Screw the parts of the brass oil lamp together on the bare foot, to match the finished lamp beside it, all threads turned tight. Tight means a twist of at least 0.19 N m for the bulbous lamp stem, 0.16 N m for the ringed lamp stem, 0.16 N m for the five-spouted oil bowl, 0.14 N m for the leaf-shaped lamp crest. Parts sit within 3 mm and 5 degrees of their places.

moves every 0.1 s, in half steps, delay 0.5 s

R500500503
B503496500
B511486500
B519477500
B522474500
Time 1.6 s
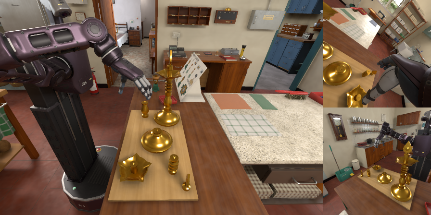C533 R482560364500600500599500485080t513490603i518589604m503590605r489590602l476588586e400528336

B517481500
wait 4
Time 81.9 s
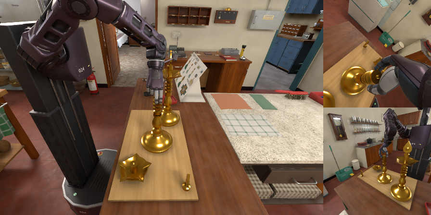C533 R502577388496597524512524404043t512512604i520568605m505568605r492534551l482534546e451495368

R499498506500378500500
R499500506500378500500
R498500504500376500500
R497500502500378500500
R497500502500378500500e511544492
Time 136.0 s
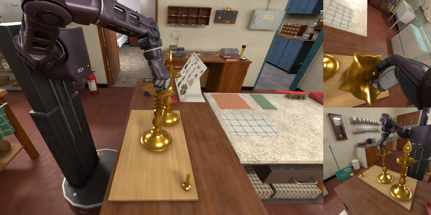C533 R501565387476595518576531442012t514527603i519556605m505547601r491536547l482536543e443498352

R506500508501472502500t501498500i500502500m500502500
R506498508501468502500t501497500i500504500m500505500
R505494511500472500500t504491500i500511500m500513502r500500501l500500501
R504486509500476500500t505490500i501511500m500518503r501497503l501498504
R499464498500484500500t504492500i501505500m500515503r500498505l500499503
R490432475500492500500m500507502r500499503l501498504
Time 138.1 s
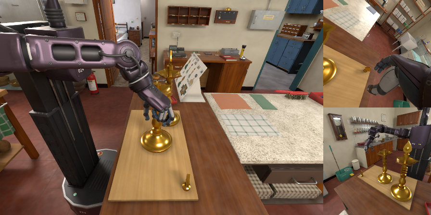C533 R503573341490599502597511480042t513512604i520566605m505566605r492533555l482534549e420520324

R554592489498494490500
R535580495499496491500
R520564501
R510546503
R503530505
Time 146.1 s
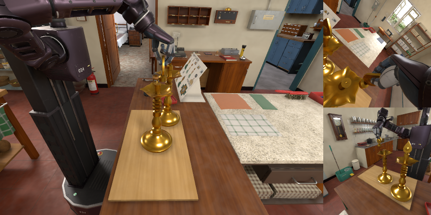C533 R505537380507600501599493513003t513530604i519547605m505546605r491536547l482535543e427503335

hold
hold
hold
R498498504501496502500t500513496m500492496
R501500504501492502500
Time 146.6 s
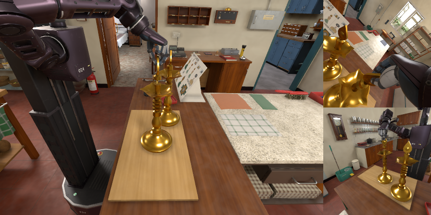C533 R501541388506600502598493517003t513530604i519547605m505546605r491536547l482535543e428502336

R501500504500490503500
R500502503
R498504504
R498506504500498500500
R500508503
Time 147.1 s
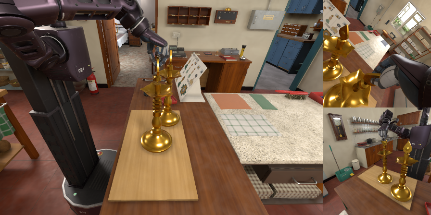C533 R501542389506600502598494519003t513530604i519546605m505545605r491536547l482535543e428502336

R498508501
R498510501
R500512503500502500500
R500512503501512502500
R501512502500524503500
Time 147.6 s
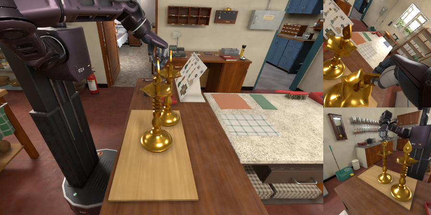C533 R501543389504600502597495523003t513530605i519546605m505545605r491536547l482535543e429504335

R501510502500544503500
R501510502498564501500e514462534
R500508503498574501500e520452549
R500504503498574501500e518442561
R501502502498560501500e513450557
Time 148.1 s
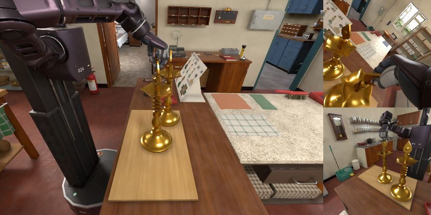C533 R501544389505600503598494518003t512530605i519546605m505545605r491536547l482535543e429504335

R500500500500542500500t503514495i500496498e506460547
R500494500500524500500
R497492502500512500500e497478519
Re496486512
hold
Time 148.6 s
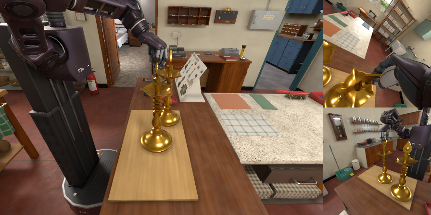C533 R501544389505600500594496466003t511530605i519545605m506546605r491536547l482535543e432494344

R500498503
hold
hold
hold
hold
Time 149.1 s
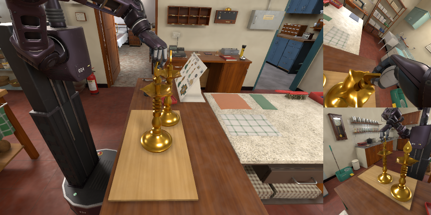C533 R501544389504600499587496452003t513530605i520546605m506546605r491536547l482535543e432488352

R498500504
hold
hold
hold
R497500502499482498500
R497502502499458498500
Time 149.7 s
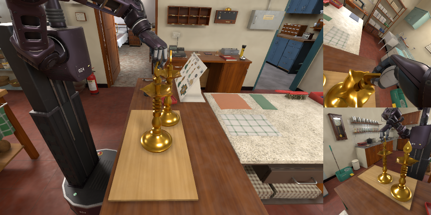C533 R501544389504600499588496452003t513530605i520546605m506546605r491536547l482535543e432488352

R498502501500426500500
R498500501500408500500e472552432
R498500501502414499500
R498496504502436499500
R499494506500464500500i498492497
R499492506
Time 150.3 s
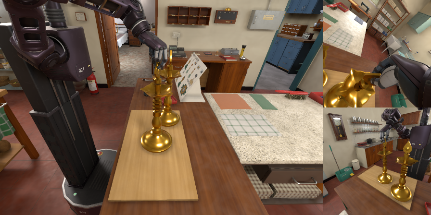C533 R501544389505600499593495463003t513530605i520546605m506546605r491536547l482535543e431490348

R497488507
R496486505
R496484505
R496484505
hold
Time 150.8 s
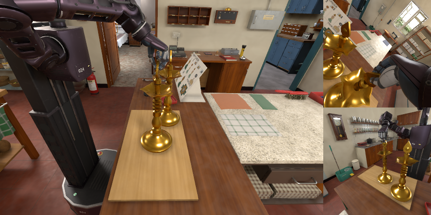C533 R502545389504600502597496522003t515530605i520548605m505543604r491536547l482535543e427500337

R498496501t498515495m499495497
hold
hold
hold
R500496503499492498500
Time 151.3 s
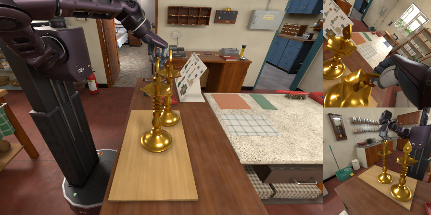C533 R501542389504600502597495523003t515530605i519547605m505544604r491536547l482535543e427499337

R500496503497486500500
R501498502497486500500
R500500503497490500500
R500502503
R498504504
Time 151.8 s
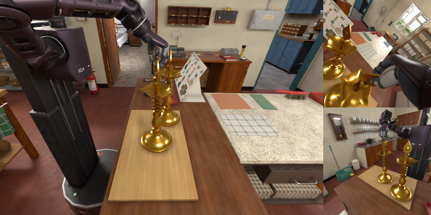C533 R501542389504600502597495523003t513530605i519547605m504545605r491536547l482535543e427500337

R497506502e498496501
R497508502
R497510502
R500512503
hold
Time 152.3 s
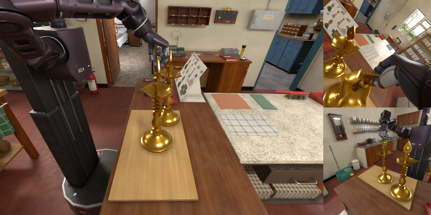C533 R502542389505600501595495531003t513530605i519547605m504545605r491536547l482535543e427501336

R501510502500502503500
R501510502500510503500
R501510502500522503500
R500510500498542501500
R498510501500560500500
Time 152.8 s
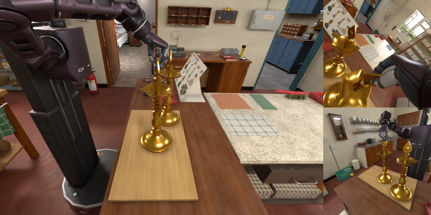C533 R501543389505600501595495531003t513530605i519546605m504545604r491536547l482535543e427500336

R500510503500572500500e514458544
R501510502501578502500i500496499m500492497e522454556
R501510502500580503500e528456564
R500508500498580501500t504514495m500491496e529460570
R500508500498578501500e526456582
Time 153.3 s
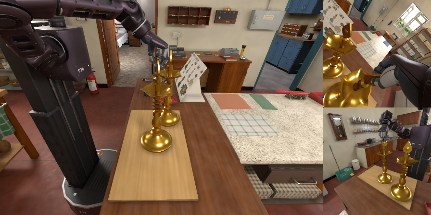C533 R501543389505600500598495517003t512530605i519546605m504545604r491536547l482535543e427498338

R500508500500572500500e519456587
R500506503500556500500e512462577
R500502503498538501500
R501500502498522501500
R500500500500512500500t505514495m499490495
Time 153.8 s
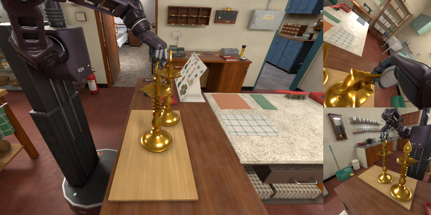C533 R501544388504600498587496450003t510530604i520545605m505547605r491536547l482535543e433485355

R500496500500506500500i498494497
hold
Rt502514495m500492496
hold
hold
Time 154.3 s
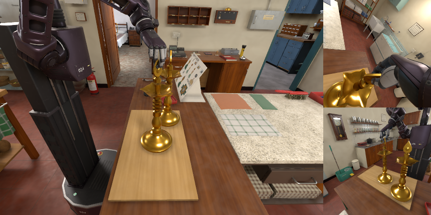C533 R501544388502600496563496423003t512530604i520546605m505546605r491536547l482535543e435480367

hold
R498494504500496500500
R498492504500488500500
R498492504500470500500
R500492503500450500500e475506457
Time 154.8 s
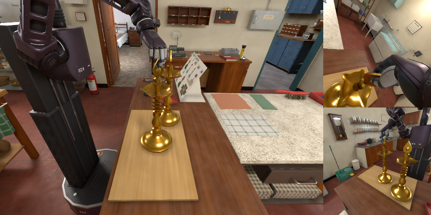C533 R501544388502600497562496422003t513530604i519547605m505545605r491536547l482535543e435480367

R500494503500426500500e471524427
R498496504500410500500e473552399
R498498504502400499500e480580385
R500498500500400497500
R500498500500414497500
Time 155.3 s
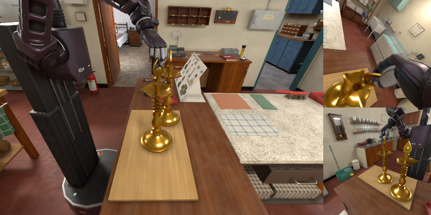C533 R501543388502600497569496427003t513530604i519547605m505545605r491536547l482535543e434480364

R499498506499430498500t500514495i499492497
R500498507500452500500
R501498504500470500500
R498498501502486499500
hold
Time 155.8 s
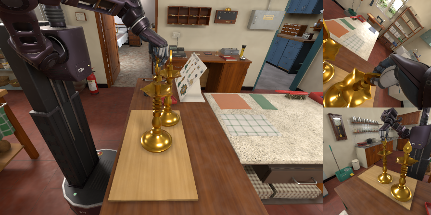C533 R502542388504600499600496493003t513530604i519547605m505545605r491536547l482535543e428493343

hold
hold
hold
R498496504499508506500
R498494504497516507500
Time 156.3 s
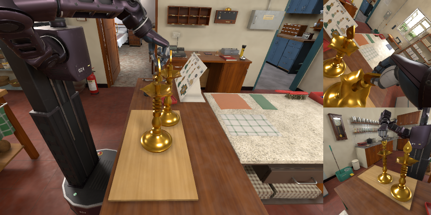C533 R502542389505600501595495531003t513530604i520547605m505545605r491536547l482535543e427501336

R497492507497518507500
R496494505498514504500
R498496504
R498498501498502501500
hold
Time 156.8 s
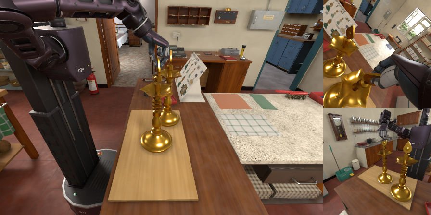C533 R502542389503600501596497528003t513530604i520547605m505545605r491536547l482535543e427501336

hold
hold
R498500504
R499504506
R500506503
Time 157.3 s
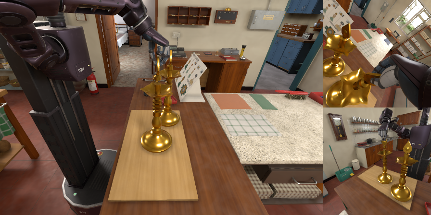C533 R501541389500600499598500521003t513530604i520547605m505545605r491536547l482535543e428498339

R500506503
R497506502
R498506504
R498506504
R500506503e498498501
R498506501e497498500
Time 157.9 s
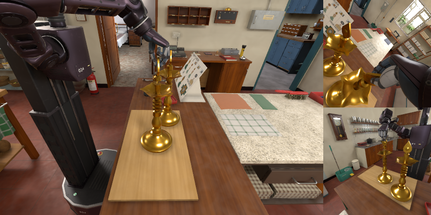C533 R502542389500600499598500521003t513530604i520547605m505545605r491536547l482535543e429498339

R497504502e497500500
Re499502498
hold
hold
R500500503500508500500
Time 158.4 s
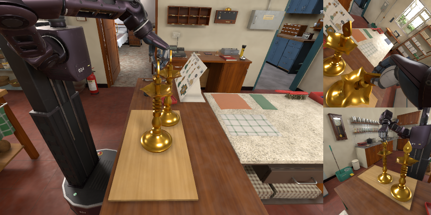C533 R502544389500600499598500521003t513530604i520547605m505545605r491536547l482535543e429499339

R500500503500518500500t502514495
R500502503500534500500
R500502503500548500500
R500502503500566500500e512458545
R500502503498582501500
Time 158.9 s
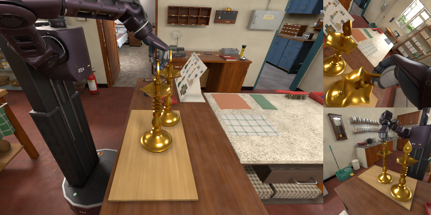C533 R501545389500600499598500520003t513530605i520546605m505545605r491536547l482535543e429499339

R498502501497590500500
R498502501497592500500e525450588
R498502501497584500500e520452591
R498500501498572501500e515456592
R498498501500552500500
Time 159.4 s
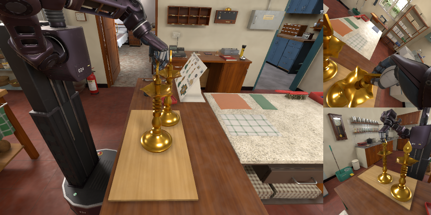C533 R502545389500600500598500481003t512530604i520546605m505545605r491536547l482535543e430493344

R498496501500536500500t504514495i499495498m499491495e504480551
R498494501500520500500
R500492503497510500500e496486529
R500492503e497490517
R498492504499502498500
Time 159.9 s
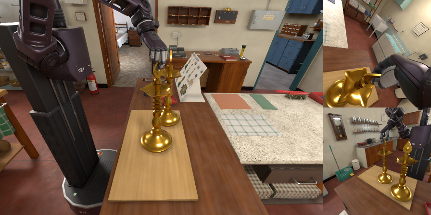C533 R501545389499600499564500423003t512530604i520545605m505546605r491536547l482535543e436482364

hold
hold
R498496504t502512497i499496499m500494497
Rt501504499i500499500m500498499
R500500503500502500500t500499500i500501500m500501500
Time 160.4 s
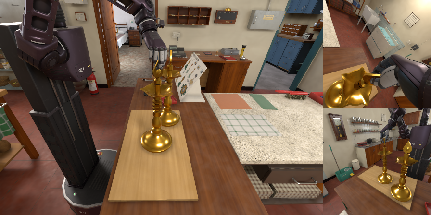C533 R501545388499600498553499415003t513529605i520546605m505545605r491536547l482535543e436478372

R500502503501506502500t500497500i500503500m500503500
R500504503501508502500t500495500i500505500m500505500
R500504503500510500500t500484499i500517500m500518500r500500503l500500502
R498506501500510500500t500475499i500525501m500527500r500499503l500499503
R497506502500510500500i500524500m500524500r500498506l500498505
Rr500500504l500499502
Rt500495500r500500503l500500501
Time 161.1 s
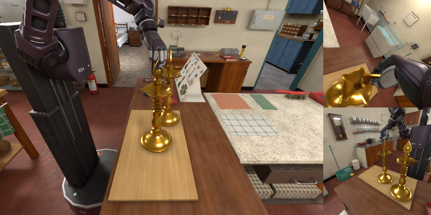C533 R501545388499600499552500414007t513527605i520547605m505547605r491536547l482535543e436478373

Ri500502500m500502500r500500502l501500501
hold
Rr500500502
R500500500r500500501l500500501
R504504492l500500501
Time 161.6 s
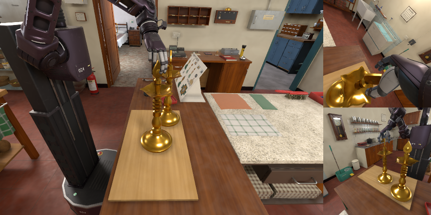C533 R501546388499600499545500411060t513503604i520575605m505576605r491534552l481533547e438479374

R508508487l500500501
R512508486l500500501
R516506491l500500501
R520502498
R523500498
R530498491
R527500476500496500500
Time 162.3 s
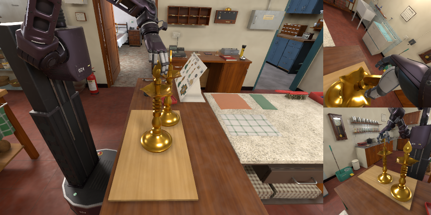C533 R502547387499600499545500411064t513501604i520577605m505578605r492534555l482533549e438480373

R518500463502490499500
R500500461502484499500t501503500e481498467
R481500467500482500500
R466498482499480498500t498505501
R458498503499478498500
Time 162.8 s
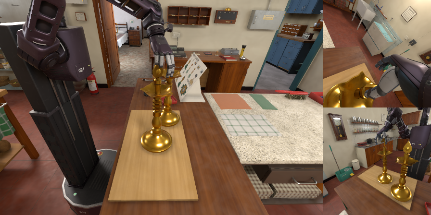C533 R508548384499600499545500411064t513500604i520577605m505578605r492534555l482533549e441482373

R461498525500476500500t495502500
R474498547500476500500t495499499
R499498557500474500500t497497499
R523500554500474500500t499495499
R541502537500472500500t502495500e528524495
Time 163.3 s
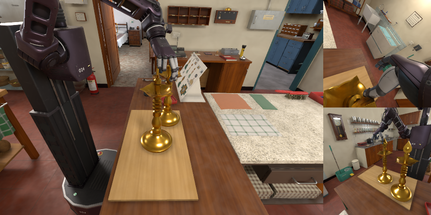C533 R508548377499600500556500417063t516501604i520577605m505578605r492534555l482533550e437482365

R550500516500472500500t503496500e529532482
R546500492500472500500t505498500e520536466
R536500475502470499500t505501501e508538453
R514500468502470499500t504503501e494540439
R491500467500468500500t501504501e479538432
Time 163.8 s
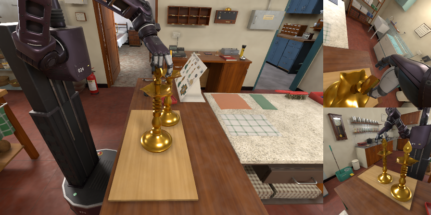C533 R504548385499600500572500430061t508504604i520577605m505578605r492534555l482533550e435481365

R471500479500468500500t499505501e470530436
R458500495500468500500t496504500
R456500521500466500500t494501500
R463498545500466500500t495498499
R483498559500466500500t497495499
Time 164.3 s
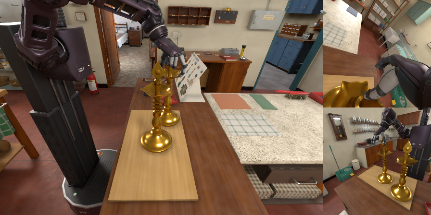C533 R514548384499600500587501450068t515497604i520577605m505578605r492534555l482533550e439490356

R506500561500466500500
R529500548501468502500t502496499
R543500531503468500500t504498500
R545500508502468499500t505500500
R534500486500468500500t504502501
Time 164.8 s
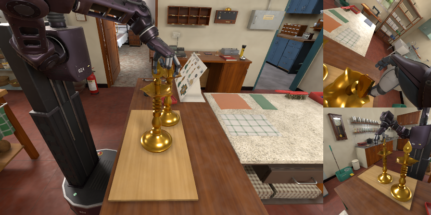C533 R507548384499600499597501476060t511505605i520577605m505578605r492534555l482533550e433494346

R517500471500468500500e494524475
R495500465502468499500t499504501
R473500472502468499500t496504500
R455500488500468500500t495502500
R448500510500470500500t495498499
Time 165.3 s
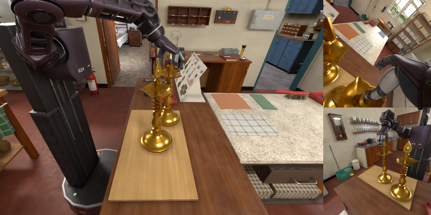C533 R513548394499600500600501505067t513497604i520577605m505578605r492534555l482533550e439498348

R450500533500470500500t497496499
R468498552500472500500t500496499
R492500559500472500500t502496500
R514500551501474502500t504497500
R531500537501474502500e536508526
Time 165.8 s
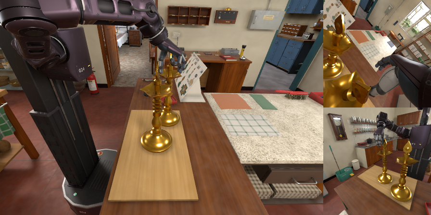C533 R511548388499600500595501531059t514505605i520577605m505578605r492534555l482533550e435503340

R538500512500478500500t504502501
R538500491500478500500t502503501
R522500472500480500500t500504501
R503502459500480500500t497504500
R481502459500482500500t495502500
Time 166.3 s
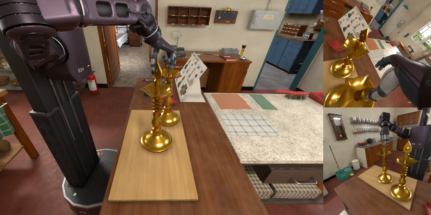C533 R506548397499600500584501553067t510498604i520577605m505578605r492534555l482533550e437505340

R460500472500484500500
R451498493500488500500t496497499
R451498517t499496499
R462498534500498500500t501495499
R480500538t503496500e498486504
